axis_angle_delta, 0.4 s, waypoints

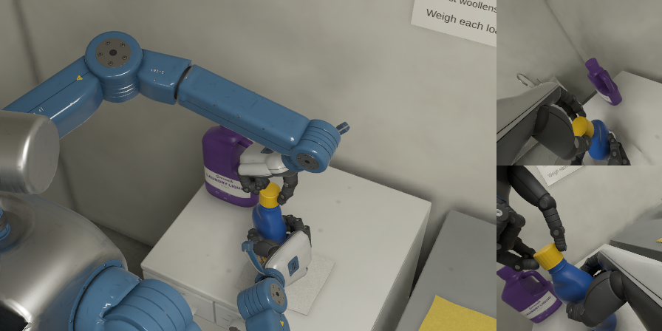R 614 -199 999, 56 72 -41, 79 -61 0, 59, tips 22 29 176, 30 110 178, 6 110 178, -17 106 173, -39 107 155. L 622 -197 1127, 3 3 -100, -17 -98 -4, 40, tips 22 -33 177, 34 -93 178, 8 -95 177, -14 -61 79, -31 -59 72. Camera -392 -708 2354, 61 34 -71, 47 -88 -2

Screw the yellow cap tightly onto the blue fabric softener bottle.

right position: 0.0 -0.1 0.0; gripper: 4.5; thumb: 0.0 2.9 -0.7; index: -0.1 -1.5 -0.2; middle: 0.0 -0.7 -0.2; ring: 0.0 -0.4 -0.1; little: 0.0 0.0 0.0
left position: 0.0 0.0 -1.1; gripper: 2.5; thumb: 0.3 -3.1 -0.8; index: -0.3 1.8 -0.6; middle: 0.0 1.2 -0.4; ring: -0.1 0.0 0.0; little: 0.1 0.0 0.1
